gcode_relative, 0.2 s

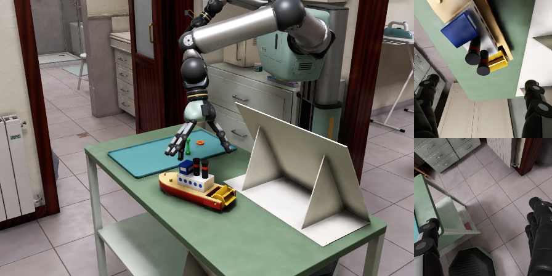R 372 -467 303, 68 4 -73, -15 -97 -20, 126, tips 0 -75 145, 23 74 147, 0 74 147, -23 74 147. L 568 511 158, -2 37 -93, -100 -6 0, 126, tips 0 74 146, 23 -103 129, 0 -73 147, -23 -101 130. Base. Camera 900 1587 654, -28 -88 -37, -95 30 1

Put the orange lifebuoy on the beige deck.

T2 G91 G1 X0.3 Y-3.0 Z3.6
T2 M100 (thumb) 0.0 -3.6 -0.5
T2 M100 (middle) 0.0 2.8 -0.4
T2 M100 (ring) 0.0 1.0 0.2
